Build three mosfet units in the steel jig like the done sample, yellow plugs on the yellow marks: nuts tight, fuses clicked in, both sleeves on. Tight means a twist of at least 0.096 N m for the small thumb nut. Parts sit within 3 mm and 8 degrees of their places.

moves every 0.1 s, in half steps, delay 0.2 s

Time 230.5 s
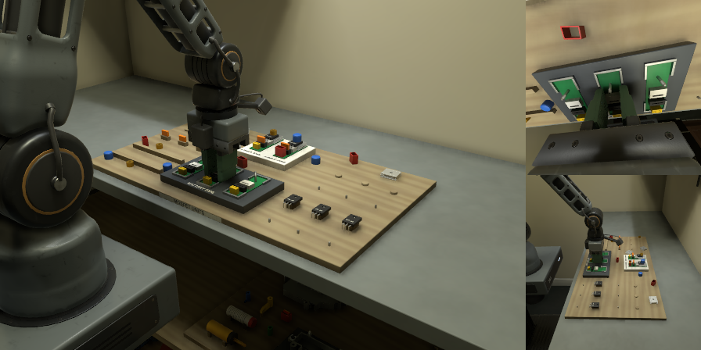C525 R480601455500600502578501437022e445491405

hold
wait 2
R500478500
R500458502500502500500
R501464515500508500500
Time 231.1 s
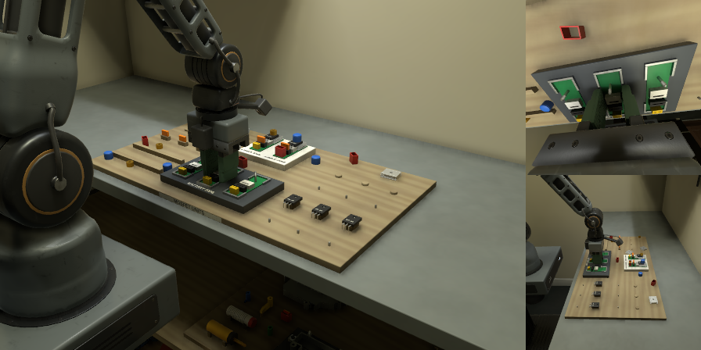C525 R480601455500600502578501437028e444491404

R502482537500516500506
R505494573500530500500
R505498601500546500500
R505500616500554502500
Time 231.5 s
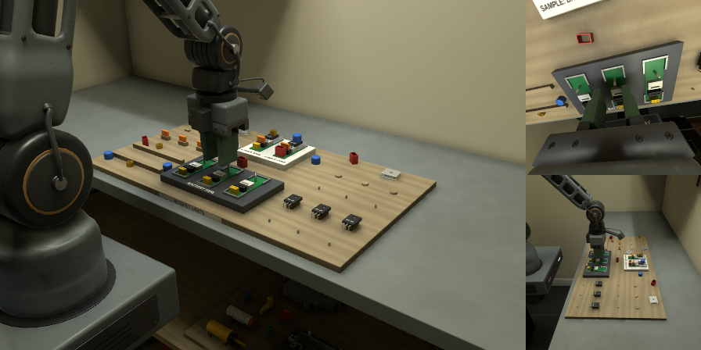C525 R480594461501600502571501430028e444491407

R505502620500558502500
R503514609500554500500
R504524595500548498500
R504524566502534500500
